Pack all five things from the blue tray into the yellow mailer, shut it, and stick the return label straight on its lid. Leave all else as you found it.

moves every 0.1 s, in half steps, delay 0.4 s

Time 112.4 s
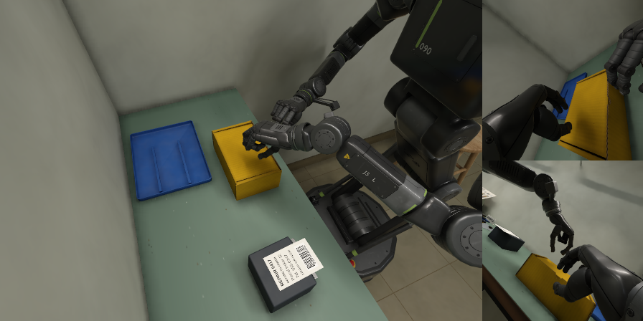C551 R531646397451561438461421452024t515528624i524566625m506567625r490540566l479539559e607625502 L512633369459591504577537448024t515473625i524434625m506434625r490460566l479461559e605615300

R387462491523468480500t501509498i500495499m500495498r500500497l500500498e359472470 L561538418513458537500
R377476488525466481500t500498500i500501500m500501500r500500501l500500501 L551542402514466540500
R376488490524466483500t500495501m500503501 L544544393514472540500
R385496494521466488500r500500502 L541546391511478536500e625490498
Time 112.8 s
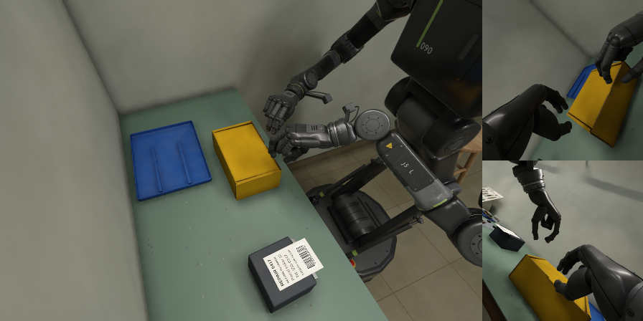C551 R521639397459568439465426442017t515531623i523563625m506563625r490540565l479539559e597627496 L530632359448585489585550484024t515473625i524434625m506434625r490460566l479461559e629629304

R402500502518470495500 L537544394510482534500e599486501
R429502506513476502500 L537540400509486528500e580482500
R454504509507484503500 L538538403508490526500e566480496
R480502506504492502500 L539534410506492525500e548476487
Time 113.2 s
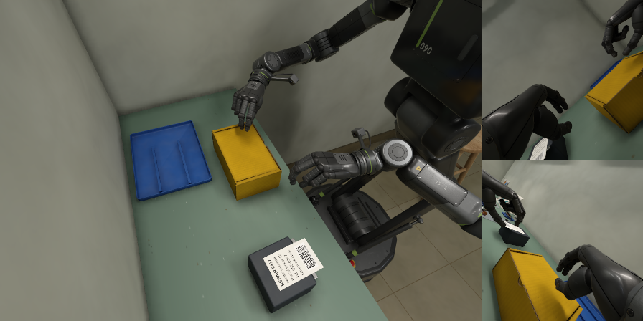C551 R498636395482581444472441424017t515531624i523563625m506563625r490540566l478539559e569619486 L539639340431571483570571508024t515473625i524434625m506434625r490460566l479461559e656630304

R494502504 L539532419505492522500e532476480
L532522438503494517500e518480480
L523514456503496512500
L510506478
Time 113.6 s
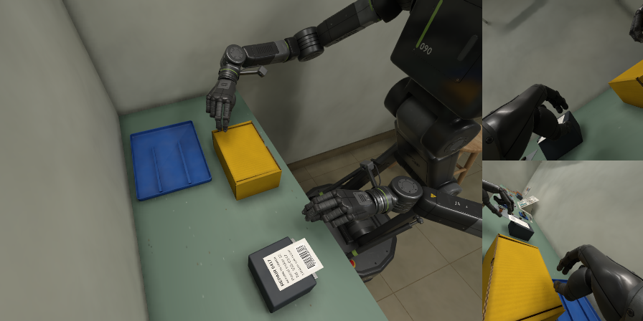C551 R486636396490584447483446417020t515529624i523564625m506564625r490540566l478539560e559614479 L544645323422559481557580517024t515473625i524434625m506434625r490460566l479461559e667627303

L504502491
hold
hold
hold
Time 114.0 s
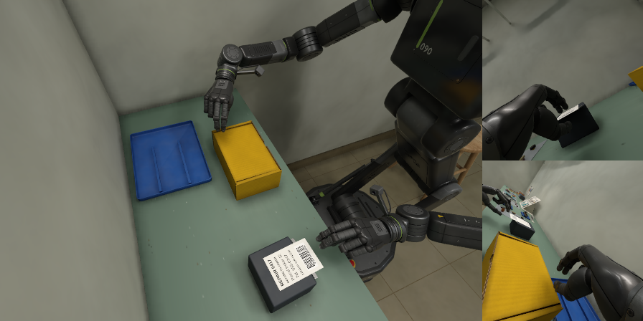C551 R485637396490585448484447417020t515529624i523564625m506564625r490540566l478539560e558614478 L551650309416549479545587521024t515473625i524434625m506434625r490460566l479461559e672623299

hold
R499498502
L499500502
R498498504
hold
L500498500
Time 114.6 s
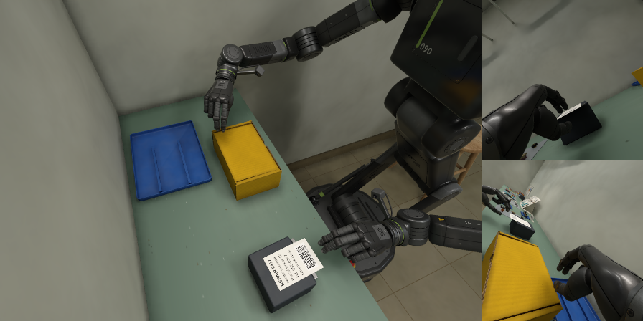C551 R485637396490585448484447417020t515529624i523564625m506564625r490540566l478539560e558614478 L551650308415549479545587521024t515473625i524434625m506434625r490460566l479461559e672623299

hold
hold
L493498497
L486498493
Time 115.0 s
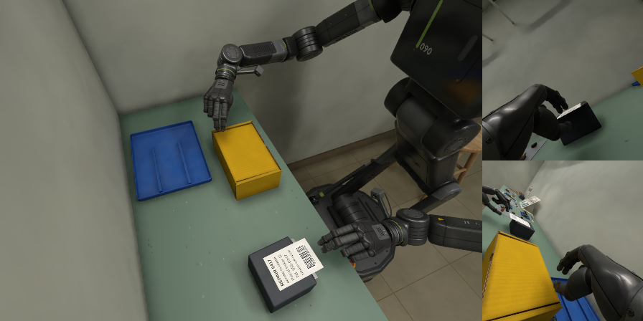C551 R485637397490585448484447417020t515529624i523564625m506564625r490540566l478539560e558614478 L551651308416549479545587522024t515473625i524434625m506434625r490460566l479461559e672623299

L477498489
L471498486
L469498485
L473498487
L478498490
L484500492
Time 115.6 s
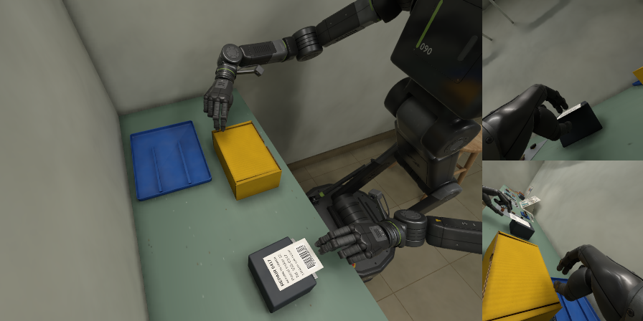C551 R485637397490585448484447417020t515529624i523564625m506564625r490540566l478539560e558614478 L548651307415549479545587522024t515473625i524434625m506434625r490460566l479461559e670623299

hold
hold
hold
hold
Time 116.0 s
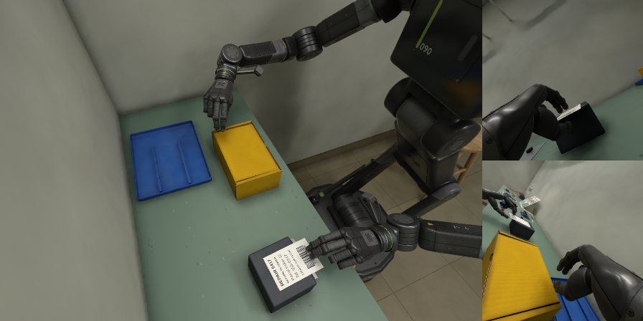C551 R485637397490585448484447417020t515529624i523564625m506564625r490540566l478539560e558614478 L543651305416549479545587521024t515473625i524434625m506434625r490460566l479461559e666625299

hold
Lt500494500i500504500m500505500
L500498500
Li500504500
Lt500495500i500504500m500505500
Lt500495500i500504500m500505500
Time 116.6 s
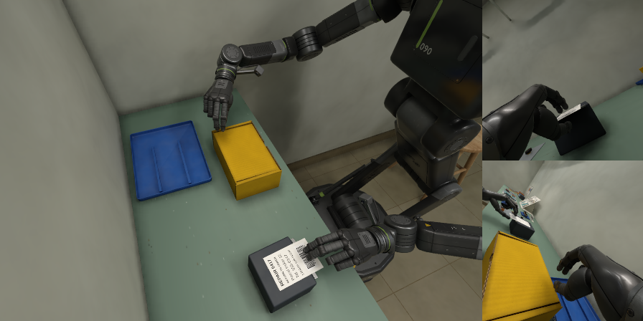C551 R485637397490585448484447417020t515529624i523564625m506564625r490540566l478539560e558614478 L541651304415549479545587522022t515472625i524435625m506435625r490460566l479461559e665625299

Lt500495500i500504500m500505500
Lt500495500i500505500m500505500
Lt500495500i500504500m500505500
Lt500494500i500505500m501500500
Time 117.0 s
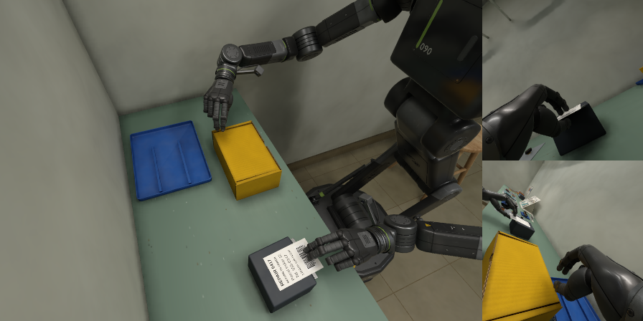C551 R485637397490585448484447417020t515529624i523564625m506564625r490540566l478539560e558614478 L541651304416549479545587522011t515466625i524439625m506440625r490460566l479461559e665625299

Lt500500499i500505500m500500499
Lt500497499i500502500m500502499
Lt501492497i499502499m499506498r500500499
Lt501485495i499503497m499508497r500500497l500500497
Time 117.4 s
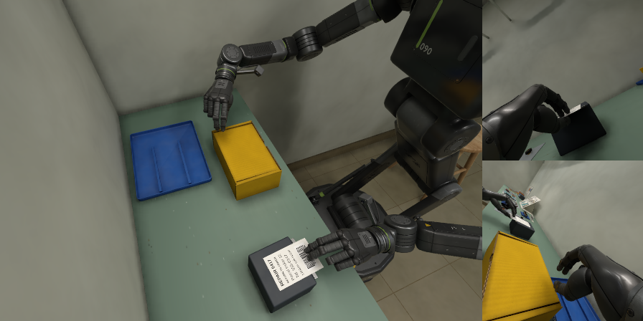C551 R485637397490585448484447417020t515529624i523564625m506564625r490540566l478539560e558614478 L542650304415549479545587521001t515461625i524445625m506444626r490460566l479461559e665625299

Lt502483494i498506497m499509496
Lr500500497
Lt502487496r500500497l501500498
Ll501499498
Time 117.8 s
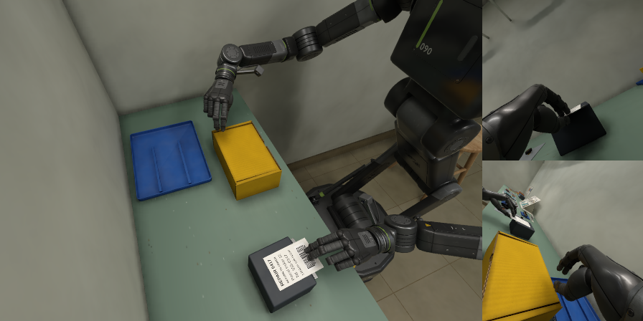C551 R485637397490585448484447417020t515529624i523564625m506564625r490540566l478539560e558614478 L542650304415549479545587521000t515460625i524446626m506444626r490460565l479461559e665625299

Li499507497r500500497l501499498
L500502500m499510495r500500497l500500498
hold
L500498500t502488495r500499497l500500498
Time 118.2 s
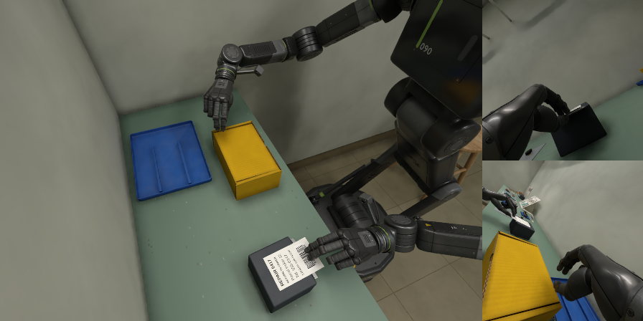C551 R485637397490585448484447417020t515529624i523564625m506564625r490540566l478539560e558614478 L541650304415549479545587521000t515457624i523446625m506444626r490460562l479460556e665625299

L502490501
L502478501
L504462502m500509496r499499499l500499499
L507446503
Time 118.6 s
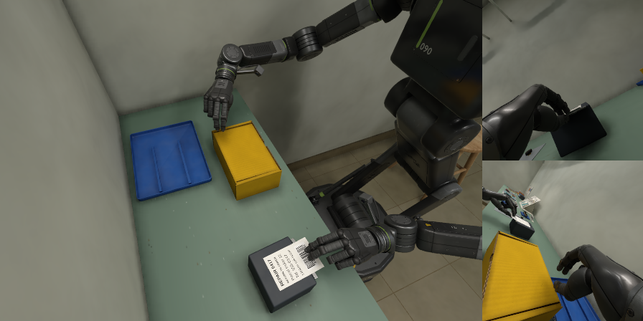C551 R485637397490585448484447417020t515529624i523564625m506564625r490540566l478539560e558614478 L541650304415549479545587521000t515457624i524446625m506444626r491460559l479460553e665625299

L507432503
L503424504m500507497r500498499l500499499
L496424509501502498500
R500500500 L481430526504510495500e482484474
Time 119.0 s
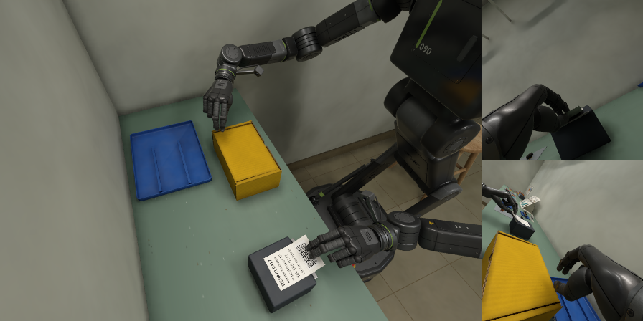C551 R485637397490585448484447417020t515529624i523564625m506564625r490540566l478539560e558614478 L542644304416549479545586522000t515457624i524446625m506446625r490459557l479459552e667624298

L464438547508518493500e459482465
L448450573511524485500e430484460
L436458593514528480500e404484463
L431466607512524475500e384490474
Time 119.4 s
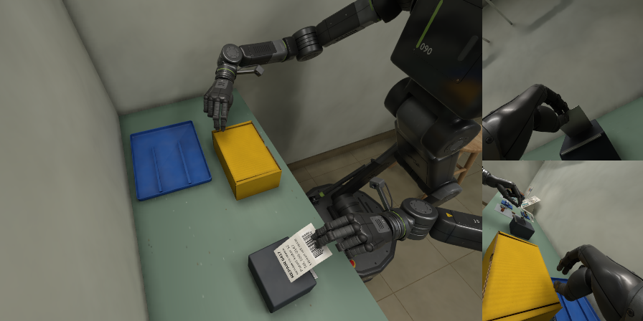C551 R485637397490585448484447417020t515529624i523564625m506564625r490540566l478539560e558614478 L542632306416550480546586522000t515457624i524446625m506447625r490457556l478458551e668622296

L435470613508518473500e370496494
L442474621503506470500e359514526
L449478626499498471500e356530564
L454484633494488480500e364544604
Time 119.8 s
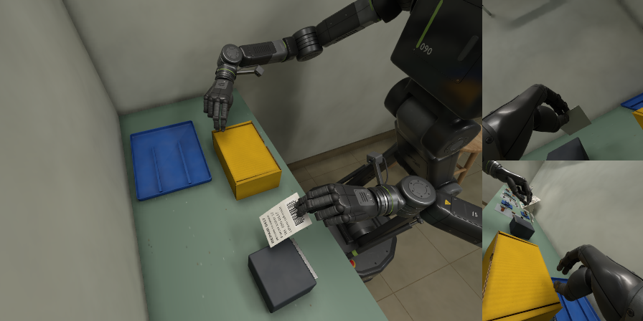C551 R485637397490585448484447417020t515529624i523564625m506564625r490540566l478539560e558614478 L531623321420559497558579520000t515457624i524446625m506447625r490457556l478458551e656619289

L459494633491482491500e386548632
L463504633491480509500e419548643
L466516628491482524500e449540635
L469524620492490536500e473530613
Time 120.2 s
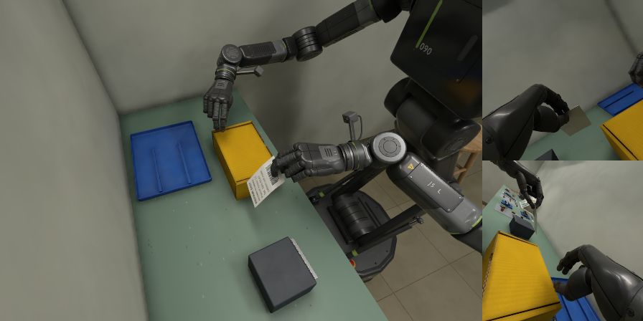C551 R485637397490585448484447417020t515529624i523564625m506564625r490540566l478539560e558614478 L520619344432573501572567519000t515457624i524446625m506447625r490457556l478458551e630621294

L473528611491498542500e483518592
L481526586494502537500t500489496i498507498e489510561
L488520558496504527500
L494508526498504514500
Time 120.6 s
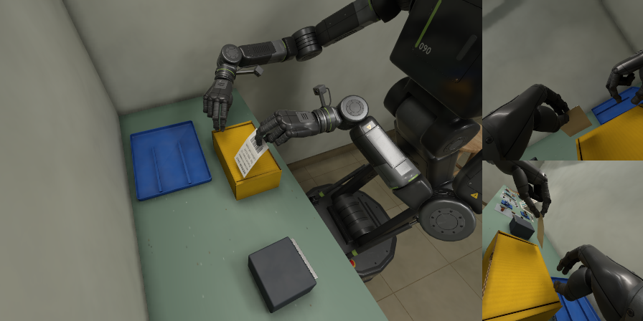C551 R485637397490585448484447417020t515529624i523564625m506564625r490540566l478539560e558614478 L512621372425565487562575523000t515457624i524446625m506447625r490457556l478458551e611631325

hold
hold
hold
hold
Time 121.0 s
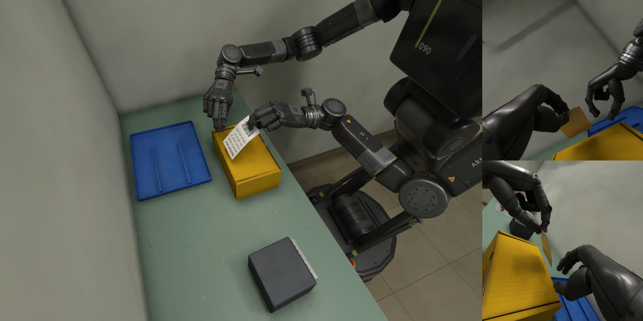C551 R485637397490585448484447417020t515529624i523564625m506564625r490540566l478539560e558614478 L508625385414549486546586519000t515457624i523446625m506447625r490457556l478458551e609633334

hold
hold
L503498495
hold
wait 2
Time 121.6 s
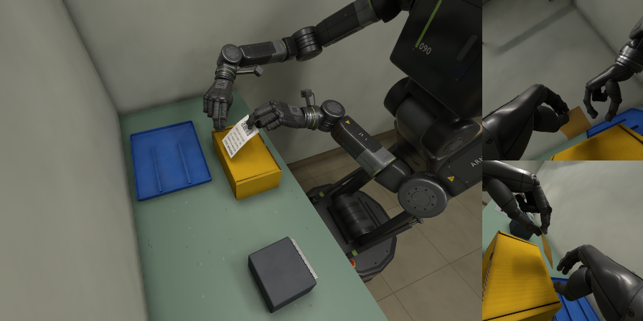C551 R485637397490585448484447417020t515529624i523564625m506564625r490540566l478539560e558614478 L508625385414549486546587519000t515457624i523446625m506447625r490457556l478458551e609632333

R504498495 L503502499
R504498491 L503508499
R505498485 L503514499500502500500
R506498483 L503518499498504499500
R507498481 L504522497
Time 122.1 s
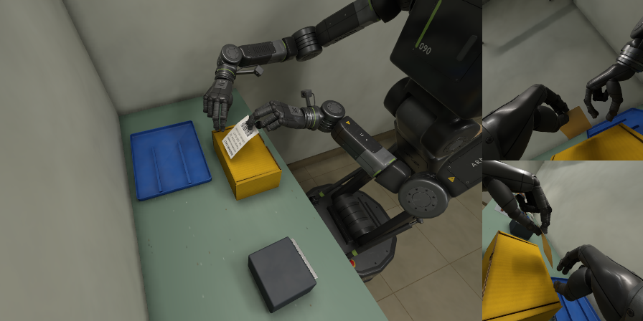C551 R485637397490585448484447417020t515529624i523564625m506564625r490540566l478539560e558614478 L508625384414549486546587519000t515457624i523446625m506447625r490457556l478458551e610632333

R507498481 L505524498i499508497m500506497
R507498481 L508522502
R507498481 L512520503
R507498481 L513520504
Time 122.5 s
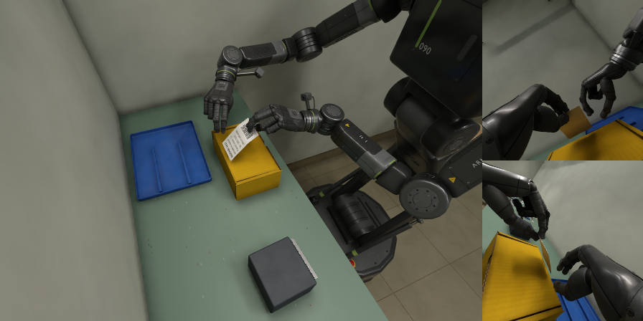C551 R485637394490585448484447417020t515529624i523564625m506564625r490540566l478539560e558614477 L508628385414549487547586518000t515457624i523446625m506447625r490457556l478458551e610633333

R508498479 L515520505
R508502475 L516520503
R510504469 L516518503
R513508464 L514520502
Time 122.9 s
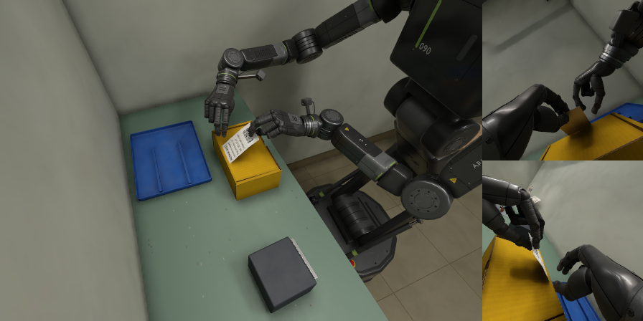C551 R486637391490585448484447417020t515529624i523564625m506564625r490540566l478539560e558614475 L509633385414549487547587517000t515458624i524447625m507447625r490457556l478458551e612633333

R516510461 L512522503
R516512461 L510522502
R515512465 L510522502
R512512470 L508518502
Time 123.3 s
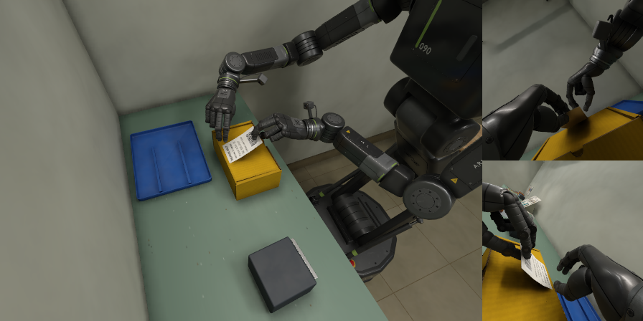C551 R488638385490585448484447417020t515529624i523564625m506564625r490540566l478539560e558616472 L512637386414549487547586518000t515458624i524447625m507447625r490457556l478458551e614635333

R511514477 L508512502
R509514486 L504506500
R506514492
R504510497
